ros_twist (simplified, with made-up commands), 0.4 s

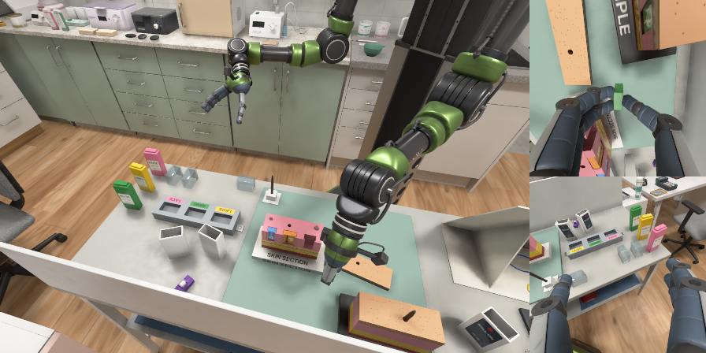R 581 -288 202, 77 28 -58, 34 -94 0, 126, tips 0 -75 146, 12 74 147, -12 74 147. L 632 296 100, -1 -1 -100, 92 40 -1, 8, tips 0 14 144, 12 -12 146, -12 -11 146. Base. Camera 912 428 660, -41 -58 -70, -82 58 0

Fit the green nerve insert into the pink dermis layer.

right_twist: {linear: {x: 0.000, y: 0.000, z: 0.000}, angular: {x: 0.00, y: 0.00, z: 0.00}}
right_gripper: {position: 0.126}
right_thumb: {thumb_x: 0.000, thumb_y: 0.000, thumb_z: 0.000}
right_index: {index_x: 0.000, index_y: 0.000, index_z: 0.000}
right_middle: {middle_x: 0.000, middle_y: 0.000, middle_z: 0.000}
left_twist: {linear: {x: -0.021, y: -0.149, z: 0.111}, angular: {x: -0.04, y: 0.07, z: 0.52}}
left_gripper: {position: 0.000}
left_thumb: {thumb_x: 0.000, thumb_y: 0.000, thumb_z: 0.000}
left_index: {index_x: 0.000, index_y: 0.000, index_z: 0.000}
left_middle: {middle_x: 0.000, middle_y: 0.000, middle_z: 0.000}
cmd_vel: {linear: {x: 0.000, y: 0.000}, angular: {z: 0.000}}
